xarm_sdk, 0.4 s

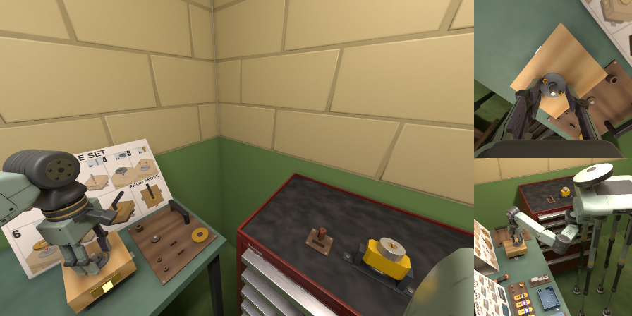R 634 91 92, 0 0 -100, 84 -55 0, 45. Base. Camera 232 -52 475, 75 -51 -42, -57 -82 0
arm.set_servo_cartesian([634.3, 90.7, 91.5, -180.0, 0.1, 56.9])
arm.set_gripper_position(320)
base.move(0.0, 0.0, 0.0)

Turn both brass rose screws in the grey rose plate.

arm.set_servo_cartesian([634.5, 91.1, 91.4, -180.0, 0.1, 57.1])
arm.set_gripper_position(213)
